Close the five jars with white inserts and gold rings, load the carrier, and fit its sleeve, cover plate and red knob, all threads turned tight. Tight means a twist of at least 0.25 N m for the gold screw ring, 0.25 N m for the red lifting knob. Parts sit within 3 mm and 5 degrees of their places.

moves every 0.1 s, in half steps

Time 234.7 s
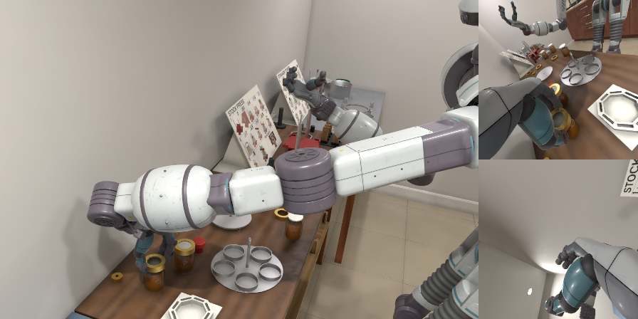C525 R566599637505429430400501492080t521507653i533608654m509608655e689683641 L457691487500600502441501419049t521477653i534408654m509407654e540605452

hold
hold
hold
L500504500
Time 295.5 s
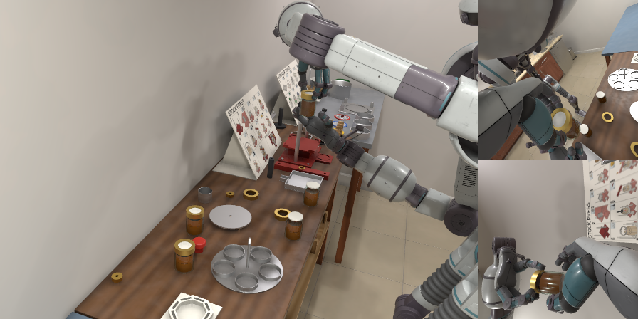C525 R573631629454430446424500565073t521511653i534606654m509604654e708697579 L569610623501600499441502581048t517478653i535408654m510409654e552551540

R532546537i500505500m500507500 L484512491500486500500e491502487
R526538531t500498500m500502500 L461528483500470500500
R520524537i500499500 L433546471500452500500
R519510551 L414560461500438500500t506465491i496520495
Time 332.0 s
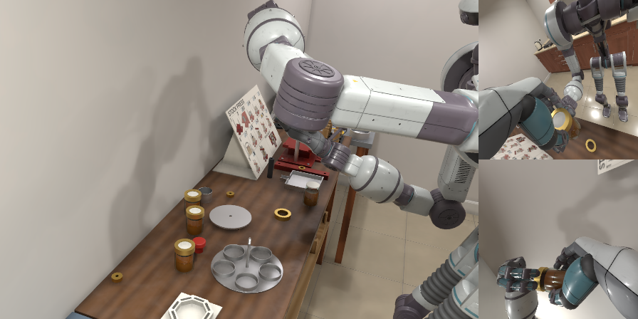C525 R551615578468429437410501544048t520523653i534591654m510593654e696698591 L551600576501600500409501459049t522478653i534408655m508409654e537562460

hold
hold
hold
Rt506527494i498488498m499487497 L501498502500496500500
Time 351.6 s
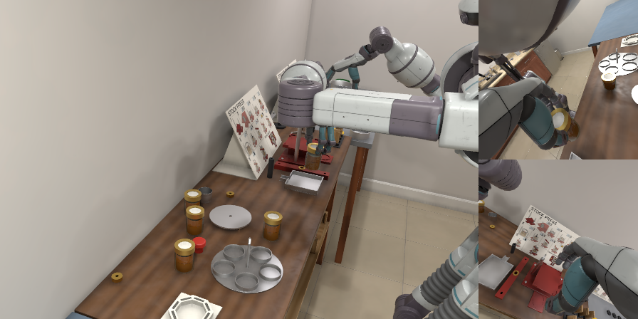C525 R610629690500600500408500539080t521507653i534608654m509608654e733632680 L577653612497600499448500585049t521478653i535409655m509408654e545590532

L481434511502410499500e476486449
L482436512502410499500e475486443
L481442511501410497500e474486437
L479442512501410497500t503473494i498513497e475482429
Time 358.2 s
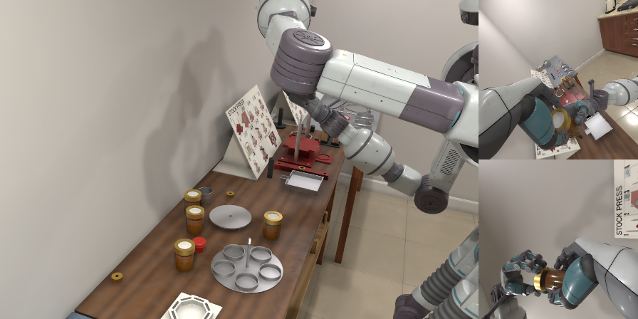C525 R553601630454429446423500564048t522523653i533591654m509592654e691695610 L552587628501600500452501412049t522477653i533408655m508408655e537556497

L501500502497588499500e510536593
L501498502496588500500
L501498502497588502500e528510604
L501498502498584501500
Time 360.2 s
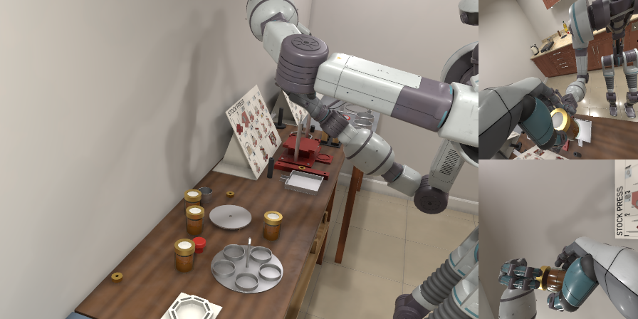C525 R553601630455429445423500564068t521514653i534602654m509603654e691695610 L552587629500600498406499465049t518477653i534409655m509407655e541562519

Ri500503500m500503500 L501498497502416499500
Rm500499500 L502496499503416501500
L503496501504416500500e487466407
L502496499504416500500t505465491
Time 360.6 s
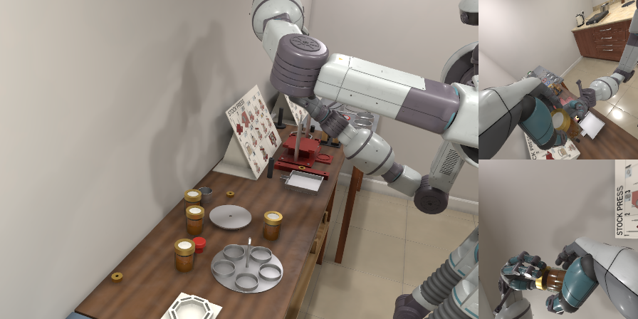C525 R553601630455429445423500564075t521510653i534606654m509606654e691695610 L551587628501600499443499418049t519477653i534409655m509407655e537557501

L501496497504414500500e504434425
L502496499504416500500
L502496499503418501500e521412456
L503498501503422501500
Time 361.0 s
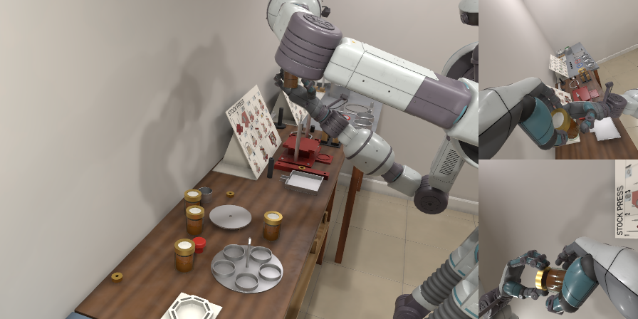C525 R553601630455429445423500564075t521510653i534605654m509606654e691695610 L551587628501600500499500400049t520477653i534409655m509407655e539542489

L503496501503424501500e536406494
L503496501501424502500
L503496501502420503500
L503500501502418503500e547420543
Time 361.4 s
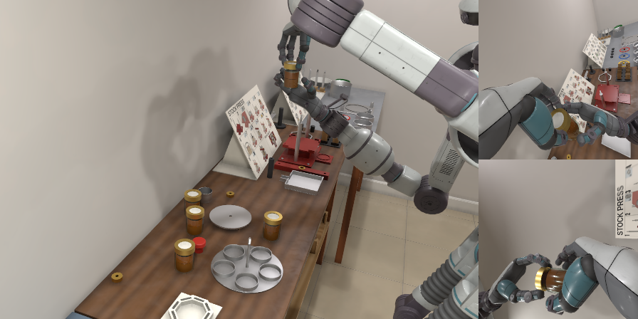C525 R553601630455429445423500564075t521510653i534605654m509605654e691695610 L551587628501600502552501414049t520477653i534409655m509407655e547525490

L503496501499416503500
L501496502499416503500e553432571
L501496502499416503500t505465491
L501496502497416504500e555452586
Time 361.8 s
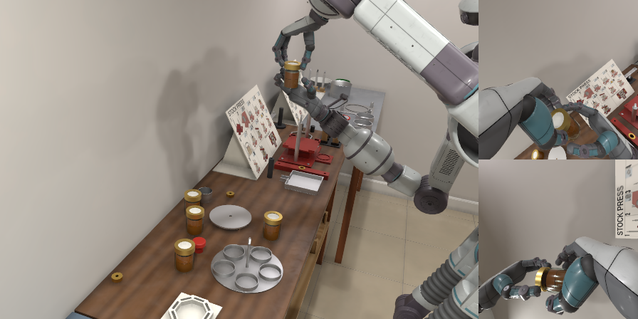C525 R553601630455429445423500564075t521510653i534605654m509605654e691695610 L552587628499600502591502458049t520477653i534409655m509408655e556512503

L503500501497414502500
L503498501497414504500e557470594
L501496502497420504500
L501496502497428502500e525514578
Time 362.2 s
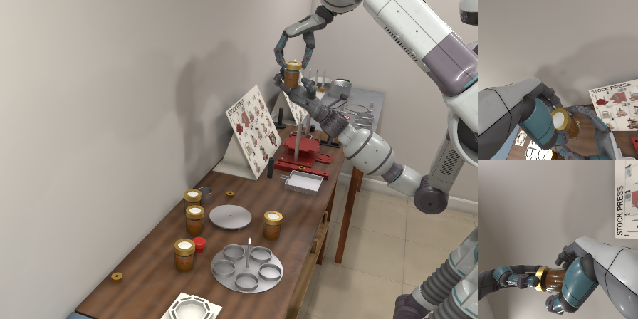C525 R553601630455429446423500564075t521510653i534605654m509605654e691695610 L552587628498600501599502516049t522478653i534409655m509408655e566506520

L502500499497450502500e499534551
L499502498498476501500
L499496498498494501500
hold
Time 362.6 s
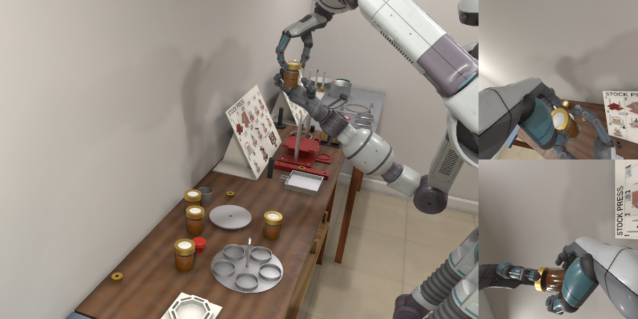C525 R552601630455429445423500564075t521510653i534605654m509605654e691695610 L551587628497600499592503538049t522478653i534409655m509408655e566511527

hold
hold
hold
R499500503 L498500501
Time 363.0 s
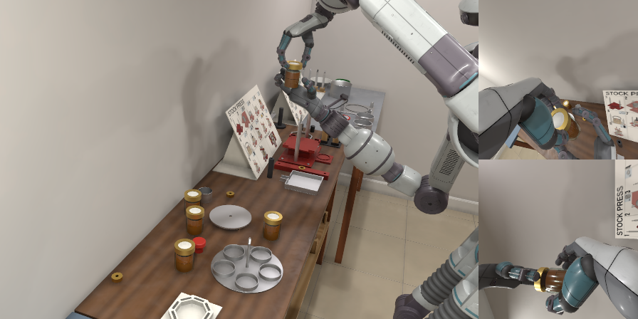C525 R553601630455429446423500564075t521510653i534605654m509605654e691696610 L552587628497600499593503538049t522478653i534409655m509408655e566511527

hold
L500498500
hold
R502500499
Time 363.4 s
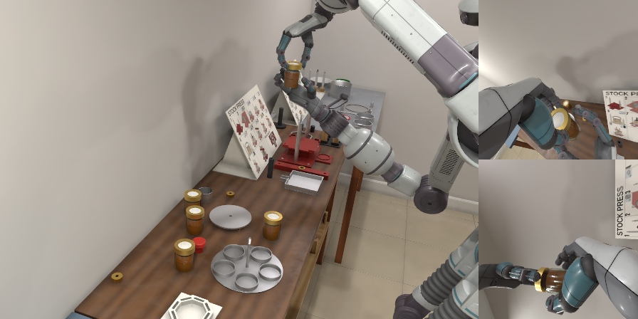C525 R553601630455429445423500564075t521510653i534605654m509605654e691695611 L552587628497600499593503538049t522478653i534409655m509408655e566511527

hold
Rt500505500i500496500m500497500
R500502500t500508500i500493500m500493500
Rt500511500i500490500m500490500
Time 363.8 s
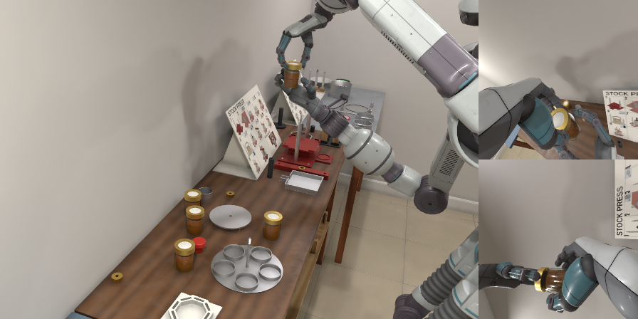C525 R553601630455429445423500564064t521516653i534600655m509601654e691696610 L552587628497600499593503538049t522478653i534409655m509408655e566511527

R499504503t500512500i500489500m500489500 Lt502465490m499516495
Rt500510500i500489500m500489500
R500502500t500499500i500498500m500494500
Rt501509499i499497500m500496499 L500498500500514500500
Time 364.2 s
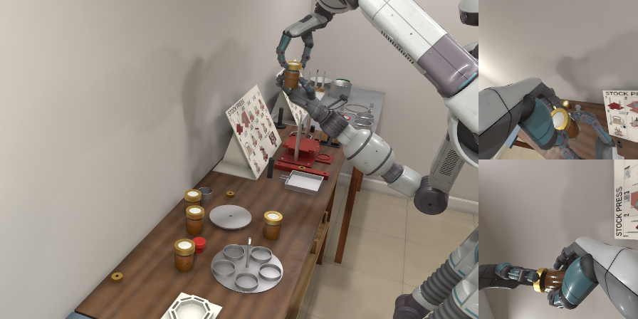C525 R553602631455429446423500564051t522520653i534592655m509593655e691696610 L552587628497600499593503537049t522477653i534409655m508408655e566511527

Rt501524495i499492498m500491497 L500498500500540500500
Rt502535491i499486496m500487495 L501498497500562500500e472500440
Rt503532492i499486497 L501498497502574499500e467500424
Rt503535491i498483497m499482495 L501498497502580499500
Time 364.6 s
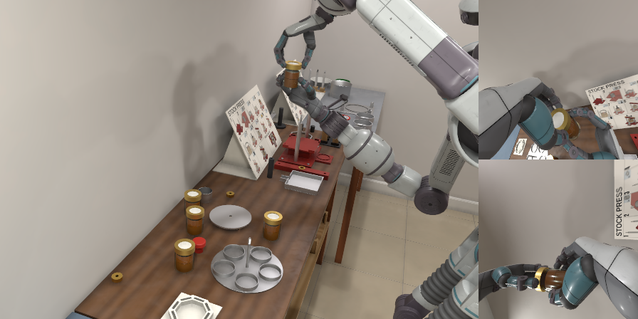C525 R553602630455429446423500564047t521524653i534591654m509593654e691696609 L552587629497600499600503494049t522477653i533409655m508408655e561511517

L502498499502584499500
L500500500502584499500e450540413
Ri498483496 L498500501502584499500
L500498500502584499500e455552422
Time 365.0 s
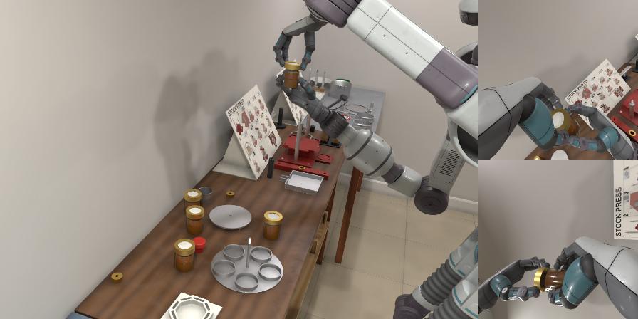C525 R553602631454429446423500564047t521524653i534590654m509593654e691696609 L552588629497600500583503445049t522477653i533409655m508408655e552518500

L500498500502582499500
L500498500503582496500
L500500500503582496500t501465491e461576458
L498500501501580497500
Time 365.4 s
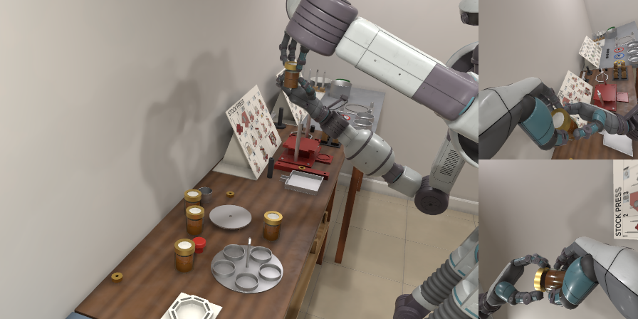C525 R553602630454429446423500564047t521524653i533590654m509592654e691696609 L552587628498600502533503405049t522478653i533409655m508408655e544531489

L499498503502580499500
L499500503501576497500
L501500502501570497500e477580520
L501498502501560497500
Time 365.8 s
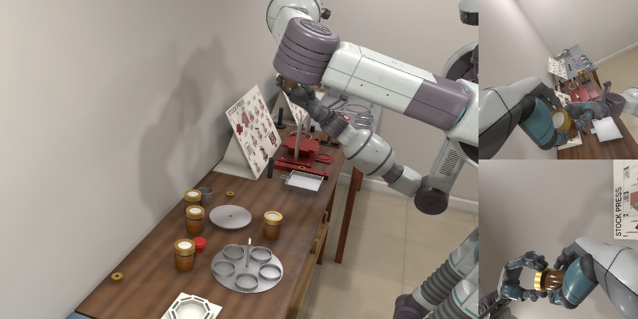C525 R553602631454429446423500564047t521524653i533590654m509592654e691696609 L552588628500600503482503402049t522478653i533409655m508408655e538548489

L501498502501546497500
L502496503501534497500e496528523
L503498501500530500500
L503498501500530500500
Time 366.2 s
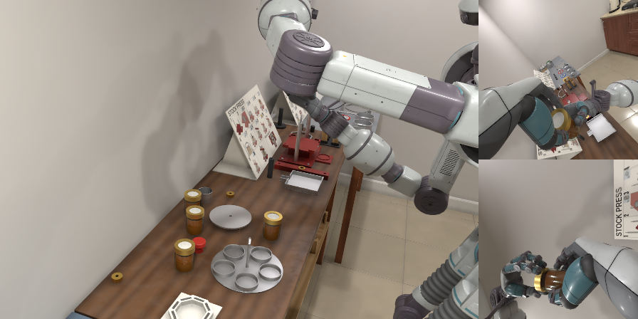C525 R553602631455429446423500564047t521524653i533590654m509592654e691696609 L552587629501600503461503408049t522478653i533409655m508408655e537555493

L503500501499530498500t499465491m501516495
L502500503499532498500
L502498503500532500500
L502498503500532500500
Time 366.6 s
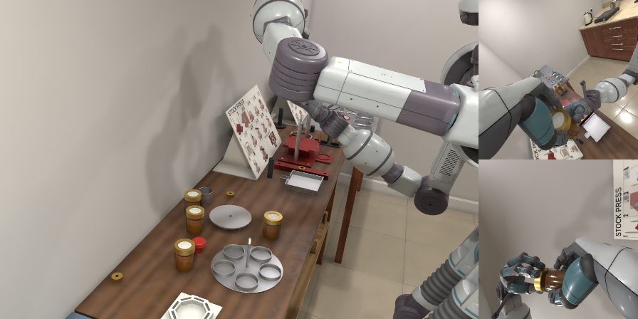C525 R553602631454429446423500564047t521524653i534590654m509592654e691696609 L552588629501600503442503419049t521478653i533409655m509408655e536560499

L503498501499532498500e504510532
L503498501499532498500
L503498501500530500500
L504498503500530500500
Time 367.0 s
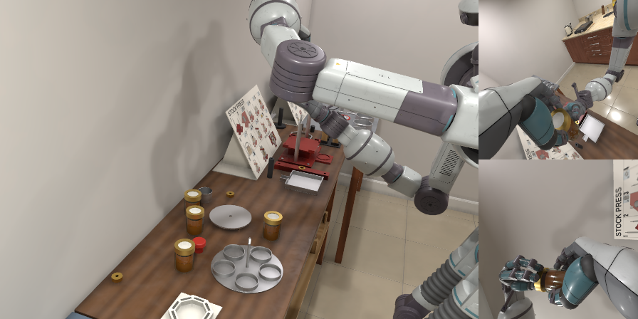C525 R553602631455429446423500564047t521524653i534590654m509592654e691696609 L552588628502600503424503435049t521478653i534409655m509408655e537563505

L502500503500532500500
L502500503499532498500
L504498503499532498500e511502540
L504498503500532500500
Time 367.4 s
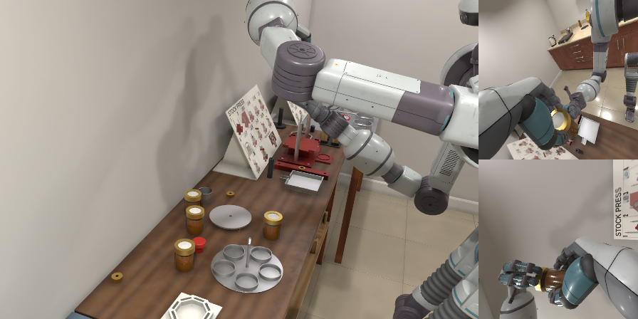C525 R553602631454429446423500564047t521524653i534590654m509592654e691696609 L552588628503600502412503453049t521478653i534409655m509408655e538565512

L504498503500532500500
L503500501500532500500
L504500503500532500500
L504498503499532498500e515494540
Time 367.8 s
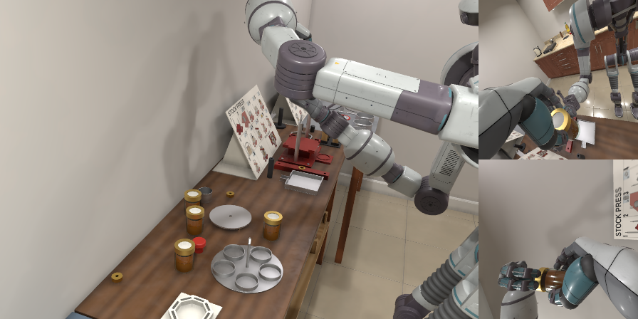C525 R553602631455429446423500564047t521524653i534590654m509592654e691696609 L552588628503600502404503473049t521478653i534409655m509408655e540565519

L504498503497532499500
L504498503498530501500
L504500503500528500500
L503500501500522500500
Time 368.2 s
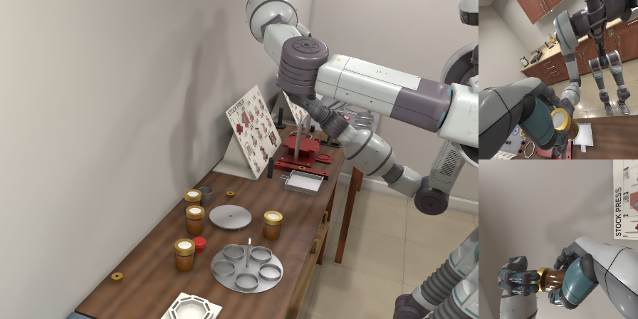C525 R553602631455429446423500564047t521524653i534590654m509592654e691696609 L552588628503600501400503492049t521478653i534409655m509408655e543565526

L503498501499514498500
hold
hold
R500500500500500500500 L504500503500500500500
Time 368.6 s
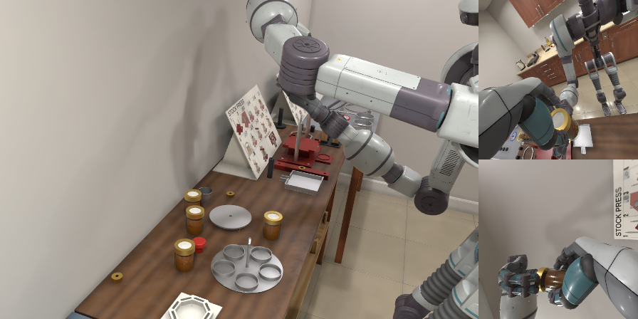C525 R553602631455429446423500564047t521523653i534590654m509592654e691696609 L552588628503600500400503496049t521478653i534409655m509408655e544565528

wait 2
L503498501
Rt503534491i499485497
Rt501517497i499493499m500492498
Rt500499500i499500500m500499500
Ri500501500m500501500 L503498501500498500500
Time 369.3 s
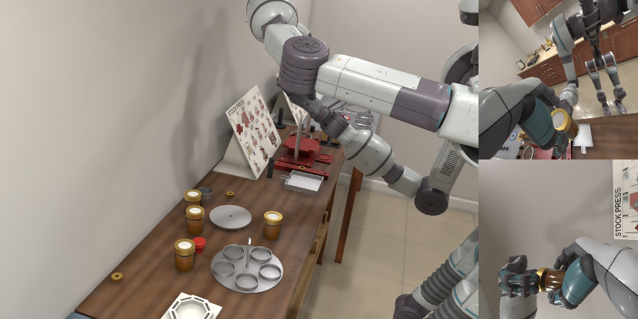C525 R553602631454429446424500565050t522521653i533591654m509593655e691696609 L552588629503600500400503496049t521478653i534409655m509408655e544565528

Ri500501500
Rt500501500i500501500m500501500 L502498499500498500500
Rt500499500i500501500m500502500 L502500499499498498500
Rt500495500i500505500m500506500 L502500499499482498500t503465491i498517496
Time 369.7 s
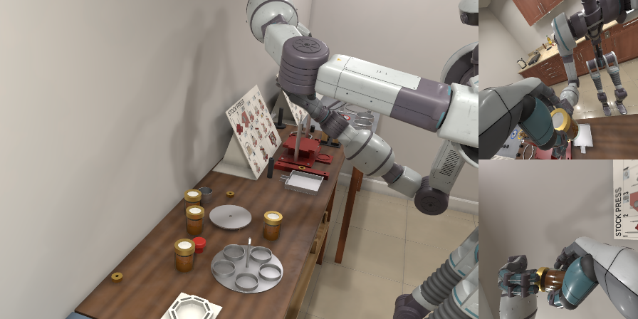C525 R553602631455429446423500564052t522520653i534593654m509594655e691696609 L552588628503600500400503494049t519478653i534409655m509408655e544565528

Rt500492500i500510500m500508500 L501498502502458499500
Rt500490500i500512500m500510500 L499498498503434501500e470502421
Rt500493500 L500496496503418501500
Rt500497500i500504500m500503500 L500496496502412499500e473486394
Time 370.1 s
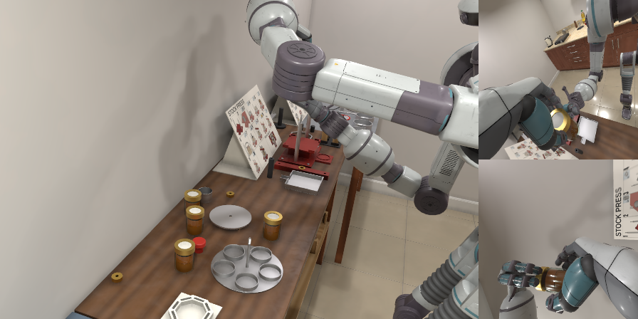C525 R553602631455429446423500564074t521510653i534605655m509605655e691696609 L552588629501600501415502447049t519477653i534409655m509407655e539565514

L501496497503410498500t505465491
L500496500503410501500e487458402
L501498502503410501500
L503496501503414501500e506428428
